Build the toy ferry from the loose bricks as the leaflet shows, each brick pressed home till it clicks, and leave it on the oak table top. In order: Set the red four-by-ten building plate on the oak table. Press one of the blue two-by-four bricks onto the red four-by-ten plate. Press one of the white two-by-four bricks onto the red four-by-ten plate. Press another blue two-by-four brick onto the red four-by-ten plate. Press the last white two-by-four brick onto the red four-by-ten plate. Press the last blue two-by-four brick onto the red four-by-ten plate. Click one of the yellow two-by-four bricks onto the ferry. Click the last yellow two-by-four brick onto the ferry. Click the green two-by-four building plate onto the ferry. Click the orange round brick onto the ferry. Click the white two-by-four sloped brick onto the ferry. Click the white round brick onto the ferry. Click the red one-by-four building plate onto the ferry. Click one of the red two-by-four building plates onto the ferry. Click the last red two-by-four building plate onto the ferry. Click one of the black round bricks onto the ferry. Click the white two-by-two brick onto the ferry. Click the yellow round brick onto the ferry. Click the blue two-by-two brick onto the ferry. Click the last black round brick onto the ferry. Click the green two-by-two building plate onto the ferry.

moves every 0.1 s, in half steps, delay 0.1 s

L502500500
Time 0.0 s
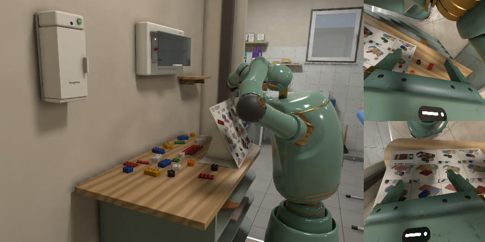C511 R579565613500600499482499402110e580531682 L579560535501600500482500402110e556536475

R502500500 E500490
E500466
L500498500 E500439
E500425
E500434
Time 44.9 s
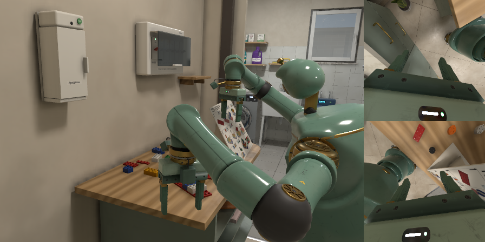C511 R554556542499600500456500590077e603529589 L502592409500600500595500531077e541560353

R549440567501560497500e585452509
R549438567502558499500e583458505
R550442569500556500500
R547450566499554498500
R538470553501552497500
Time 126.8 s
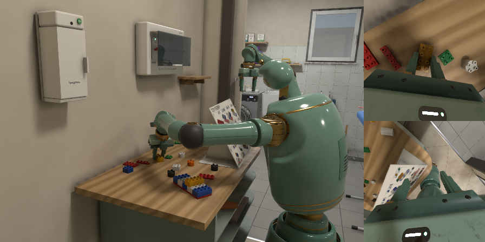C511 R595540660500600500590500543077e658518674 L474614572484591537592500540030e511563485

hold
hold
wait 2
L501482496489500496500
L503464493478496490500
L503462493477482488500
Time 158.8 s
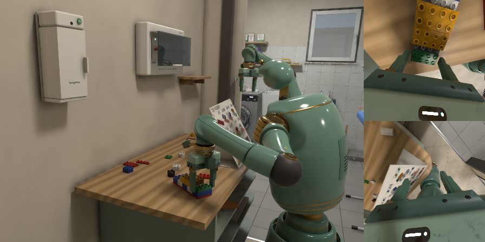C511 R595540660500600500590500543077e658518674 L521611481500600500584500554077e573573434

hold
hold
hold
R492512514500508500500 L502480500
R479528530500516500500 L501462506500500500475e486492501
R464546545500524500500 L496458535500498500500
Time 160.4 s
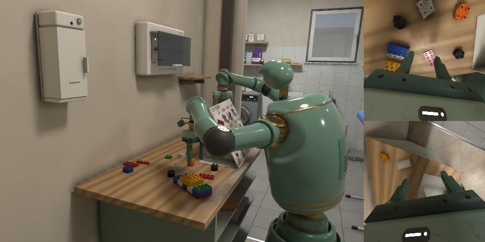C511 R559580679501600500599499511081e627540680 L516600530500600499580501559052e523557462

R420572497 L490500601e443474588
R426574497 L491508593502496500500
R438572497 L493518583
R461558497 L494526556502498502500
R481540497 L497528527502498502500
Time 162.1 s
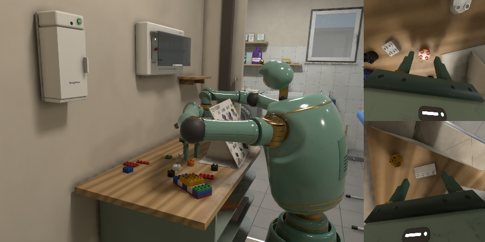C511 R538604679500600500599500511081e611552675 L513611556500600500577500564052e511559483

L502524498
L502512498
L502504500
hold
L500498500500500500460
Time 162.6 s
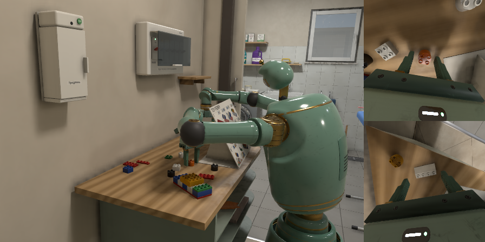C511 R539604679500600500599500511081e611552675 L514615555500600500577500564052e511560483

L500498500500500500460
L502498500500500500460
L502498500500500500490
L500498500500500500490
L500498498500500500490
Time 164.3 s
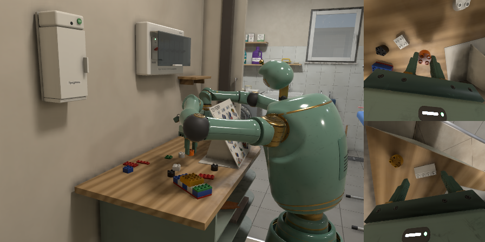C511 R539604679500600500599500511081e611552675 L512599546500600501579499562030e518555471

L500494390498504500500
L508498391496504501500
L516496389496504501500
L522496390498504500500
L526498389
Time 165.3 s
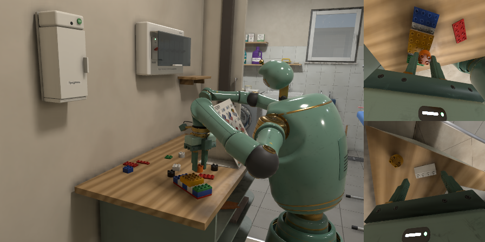C511 R539604679500600500599500511081e611552674 L520598488500600502583499555030e566568435

L508528466
L501518486
L503506495
L502500500
hold
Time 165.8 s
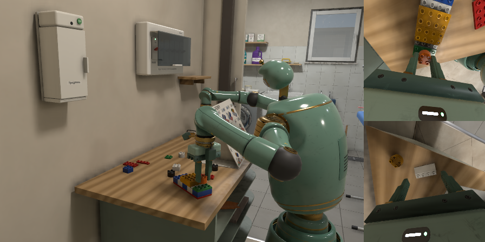C511 R539604679500600500599500511081e611552674 L522603481500600500584500554030e572568434

hold
hold
hold
L502508498
L499514496
L500512498
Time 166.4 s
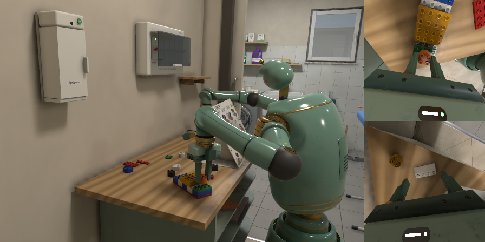C511 R539604679500600500599500511081e611552674 L521604481500600500584500554030e572569433

L500508500
L502508500
L502506498
L502506498
L500506500
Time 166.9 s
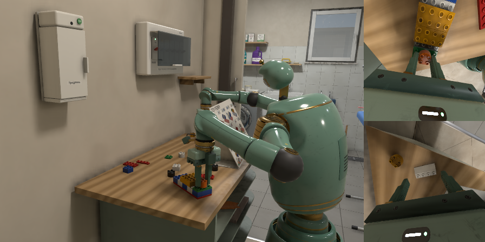C511 R539604679500600500599500511081e611552674 L521606481500600501584500554030e573569433

L500510500
L500512500
L500510500
hold
hold
L500504500
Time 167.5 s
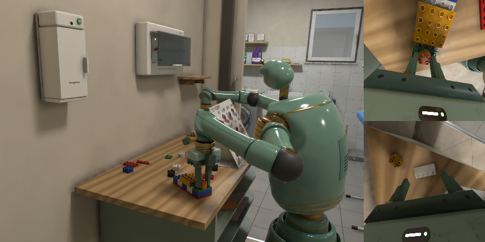C511 R539604679500600500599500511081e611552674 L521607481500600500584500554030e573569433

L502500500500500500515
hold
hold
L500498500
hold
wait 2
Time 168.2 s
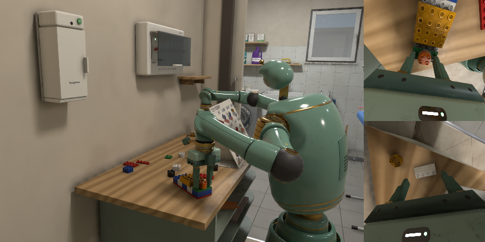C511 R539604679500600500599500511081e611552675 L521607481500600500584500554045e573569433

R504514497 L502480500
R505530495 L499460504500500500505e486490501
R504538497 L488448521e460484505
R502536500 L475446541e430478515
R500534500 L465452562e407480525
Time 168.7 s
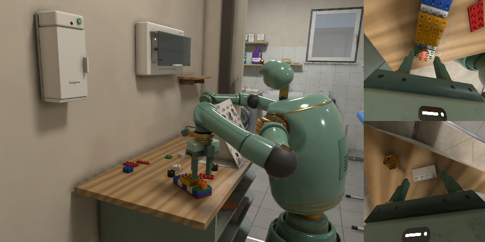C511 R539612678500600500599500511081e612557676 L519597485500600500584500554050e565566435

R500528500500500500460 L455462576e393484538
R500518500500500500460 L450470583
R500504500500500500460 L450474582
R502500500500500500490 L454482580502500500500
R502500500500500500490 L458494571
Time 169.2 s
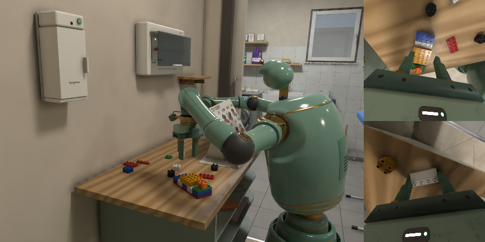C511 R539616678500600500599500511062e611559676 L506589507500600500584500554050e537561448

R502500500500500500490 L472510548
L484522525
L494516509
hold
hold
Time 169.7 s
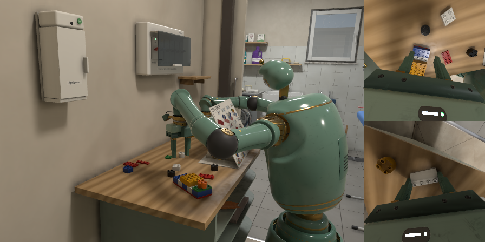C511 R539616678500600500599500511062e611559676 L501592514500600500584499554050e532561453

hold
hold
R502480500
R502460500
R509440502
R521430506
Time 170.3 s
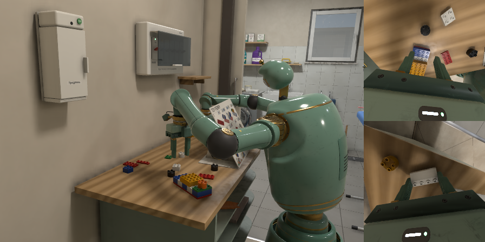C511 R540608679500600500599500511062e612555676 L501592514500600501584500554050e532561453

R541424515
R559424520
R569424520
R570426513
R569426501
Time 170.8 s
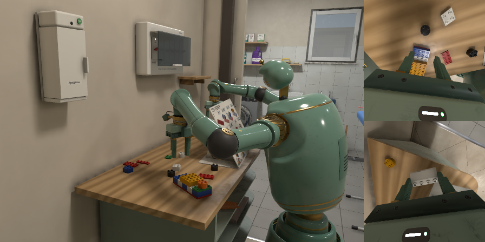C511 R555588683499600500599501511062e627543681 L501592514500600501584499554050e532561453

R569422489
R567420479
R562422472
R559424467
R558424463
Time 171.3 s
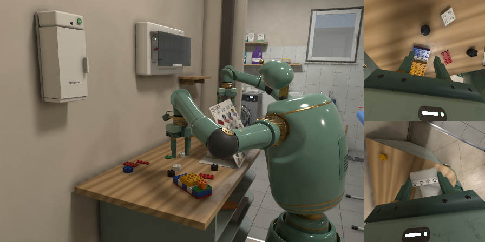C511 R572566677499600500599501511062e641533681 L501592514500600501584499554050e532561453

R557422459
R557422457
R557422455
R557424455
R555432457
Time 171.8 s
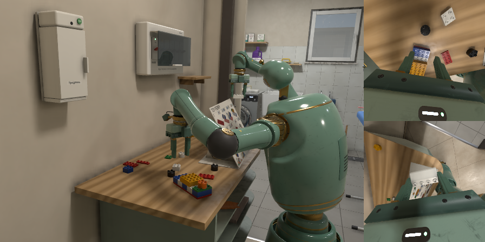C511 R587545666499600500599501511062e652522676 L501592514500600501584500554050e532561453

R552444460
R537474469
R523500481
R511508492
R504502497500500500500
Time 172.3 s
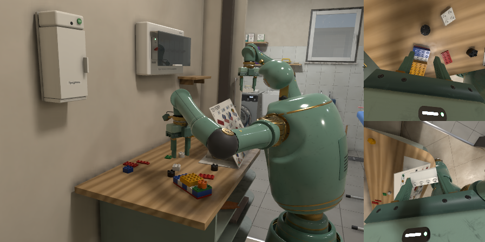C511 R595539659500600500599500511062e658519674 L501592514500600500584500554050e532561453

hold
hold
hold
B499503501
B496509502
B492515504
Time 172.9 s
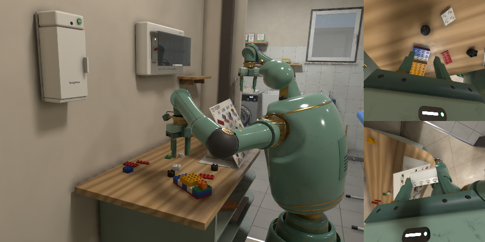C511 R595540658500600499599501511062e657519672 L501592513500600500584500554050e532561451

B489521506
B487527507
B484531508
B481536509
B480540510
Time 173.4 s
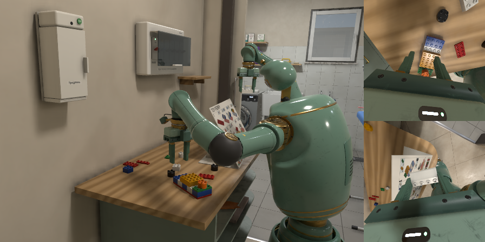C511 R590539641500600500599500514062e651519655 L500592494500600500582500557050e532561430

B478543511
B477545512
B477546512
B476547512
B476547512
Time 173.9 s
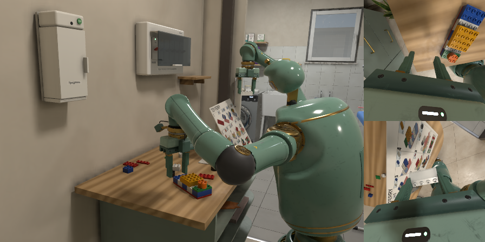C511 R582539611500600500598500518062e642519628 L499592460500600501580500560050e534561398

B477545512
B478543511
B480540510
B482535509
B484531508
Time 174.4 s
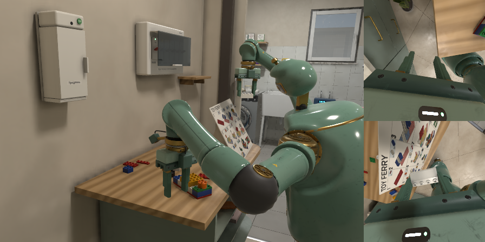C511 R576539582500600500598500522062e636519602 L499592428500600501577499563050e537561368

B487526507
B490520505
B493514504
B496508502
hold
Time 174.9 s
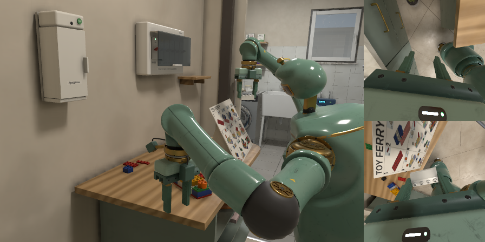C511 R573539568500600500597500524062e633519591 L500592412500600501576499565050e538561355

hold
hold
hold
hold
hold
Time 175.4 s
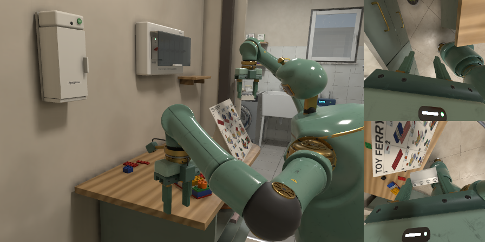C511 R573539568500600500597500524062e633519591 L500592412500600501576500565050e538561355

R489510489500498500500
R473522475500496500500
R454536460500494500500
R443548449500492500500
R437554443500492500500
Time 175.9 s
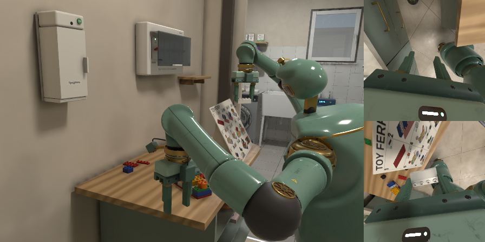C511 R566545562500600500596500527062e622522592 L500592412500600500576500565050e538561355

R433556441498492502500
R433556439498492502500
R433556439500490502500
R433554439500490502500
R433556439498492502500
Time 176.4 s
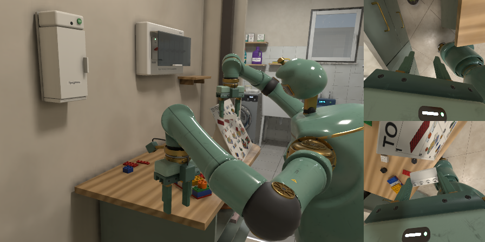C511 R547561545500600500593500535062e600529586 L500592412500600500576500565050e538561355

R433556439498492502500
R433556439500490502500
R431554439500490502500
R431556439500492502500
R433556439500492502500
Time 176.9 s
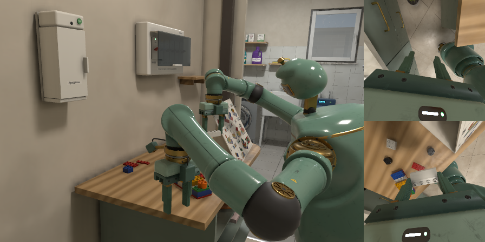C511 R529576529500600500590500543062e581537573 L500592412500600500576500565050e538561355

R433556439500492502500
R431556439500492502500
R433558441500492502500
R439560447500492502500
R448560457500492502500
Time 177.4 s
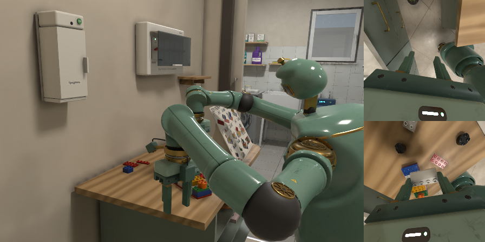C511 R510593513501600500587499550062e566546554 L499592412500600500576500565050e538561355

R467552472500492502500
R483540487500494504500
R494520498
hold
hold
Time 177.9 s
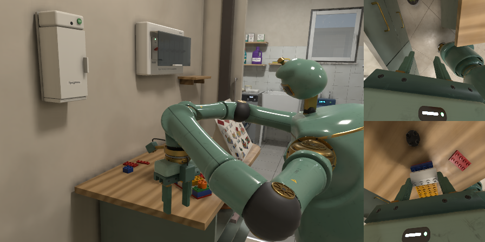C511 R504603507500600500584500554062e564551549 L500592412500600501576500565050e538561355

hold
R502500500
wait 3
R496500500
R492506500498498498500
R494514500
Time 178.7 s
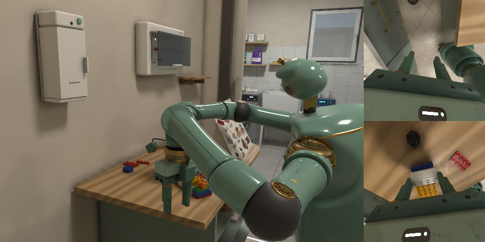C511 R503604507500600500584500554062e563552548 L500592412500600501576500565050e538561355

R498520502
R500516502
R502510500
R502506500
R500506500
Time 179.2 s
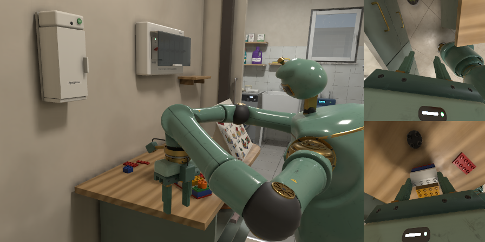C511 R503608508500600499584500555062e563554548 L500592412500600501576500565050e538561355

R500508500
R502510500
R502512500
R502516500500500500500
hold
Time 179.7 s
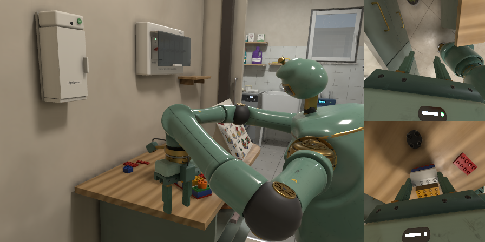C511 R503608508500600500584501555062e563554548 L500592412500600501576500565050e538561355

hold
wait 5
R502518500
R502522500
R502524500
R502522500
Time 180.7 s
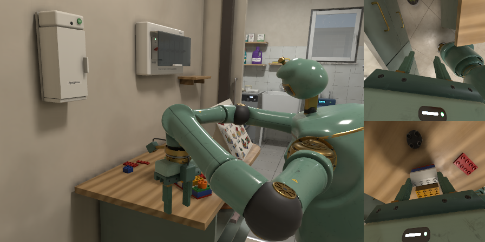C511 R503609508499600500584501555062e563555548 L500592412500600501576500565050e538561355

R502522500
hold
hold
R502524500
R502526500
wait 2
R502528500502500500500
hold
R500526500498500498500
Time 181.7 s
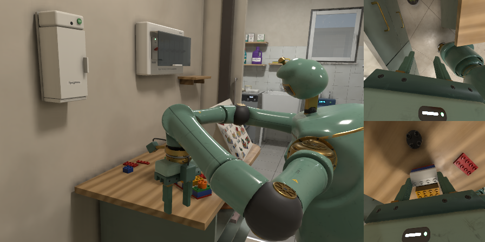C511 R503609508499600500584500555062e563555548 L500592412500600501576500565050e538561355

R500526500494500496500
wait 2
R502526500500500500500
hold
R502526500502500500500
hold
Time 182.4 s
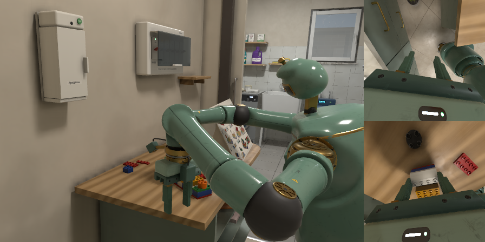C511 R503609508500600499584500555062e563555548 L500592412500600501576500565050e538561355

hold
R500514500
R502502500500500500515
R502500500
hold
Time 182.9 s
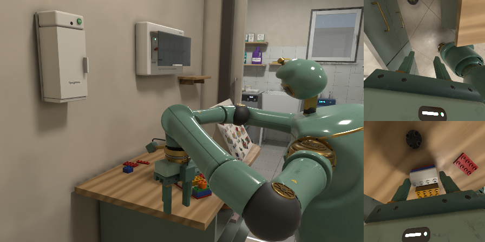C511 R503609508500600499584500555077e563555549 L499592412500600501576500565050e538561355

hold
hold
R500500500
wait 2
R502480500
R504458502
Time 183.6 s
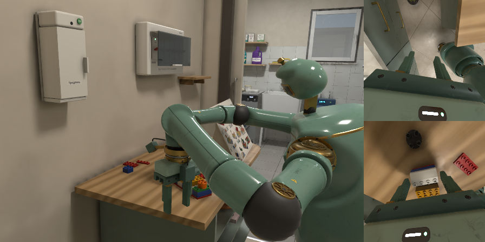C511 R503609508500600499584500555077e563555548 L500592412500600501576500565050e538561355

R519438515
R536430530
R550428544
R561432553e540464570
R567436557e546468572
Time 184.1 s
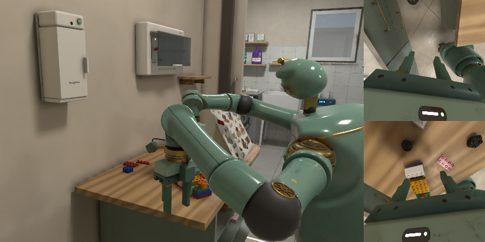C511 R513590516499600499584501555077e570543561 L500592412500600501576499565050e538561355

R567438559502500498500e549464564
R569438559
R569438559
R569440559
R567440559
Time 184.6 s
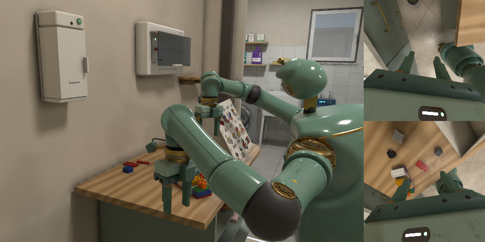C511 R531573532499600500584501555077e586533577 L500592412500600501576499565050e538561355

R567438557
R569438557
R569438559
R569438559
R569438559
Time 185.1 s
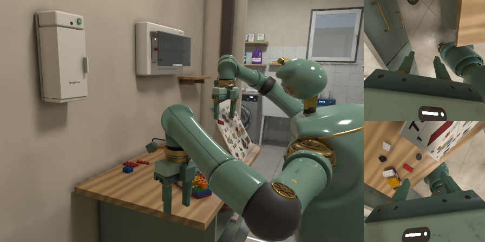C511 R549556548499600500584501555077e606524587 L500592412500600501576499565050e538561355

R567438557
R567438557
R567440557
R567446557
R563458553
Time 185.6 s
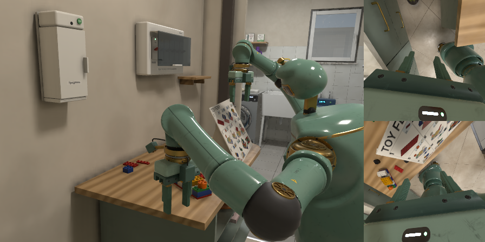C511 R568540563500600500584501555077e627517589 L500592412500600501576499565050e538561355

R544486538
R525508523
R511512511
hold
hold
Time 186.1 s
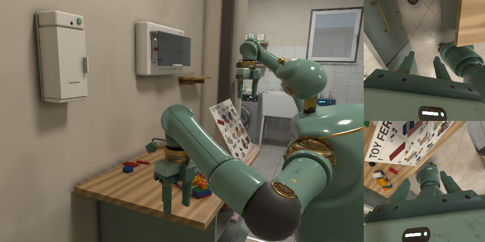C511 R574539569500600500584500555077e635518591 L500592412500600501576500565050e538561355

hold
hold
B502495499
B505486497
B508477496
B512468494
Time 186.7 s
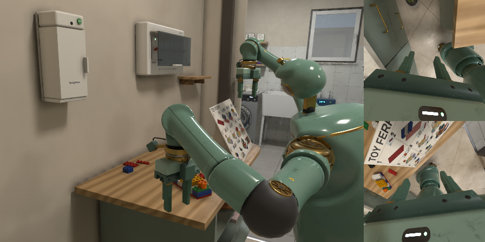C511 R576539575500600500584500554077e636517596 L500592419500600501576499564050e538561362

B515460492
B517452491
B520446490
B522441489
B522439488
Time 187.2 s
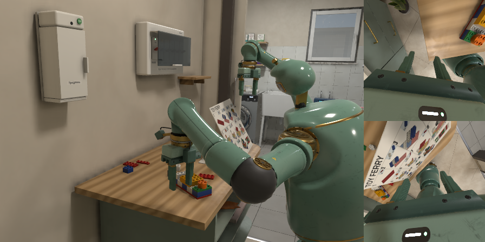C511 R584539607500600500586500551077e645518625 L502592452500600501579500562050e538561394

B522437488
B522437488
B522439488
B521442489
B519447490
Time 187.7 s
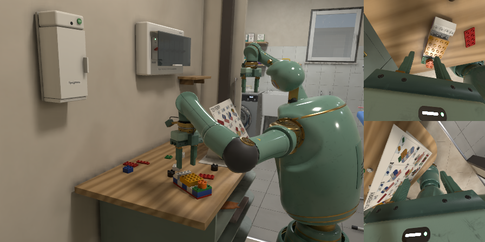C511 R595539644500600500588500547077e658518660 L507592494500600500581500558050e541561434

B517454491
B514462492
B511470494
B508479496
B505488498
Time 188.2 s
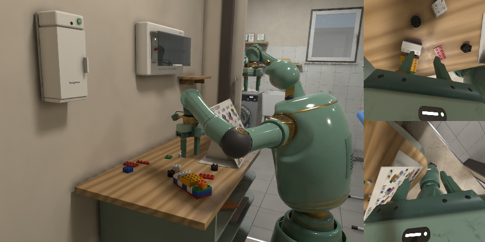C511 R603539666500600500589500545077e666518680 L511592518500600500583500556050e543561457

hold
hold
hold
hold
hold
